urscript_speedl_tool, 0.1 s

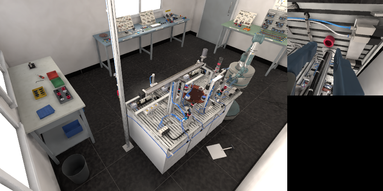R 1169 1356 1677, -42 91 -8, 40 10 -91, 50. Base. Camera 2240, 0 68 73, 100 0 0

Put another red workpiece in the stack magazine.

speedl(in_tool([0.007, -0.009, 0.113, 0.00, 0.00, 0.00]), a=5)
rq_move(112)
set_base([0.000, 0.000, 0.00])
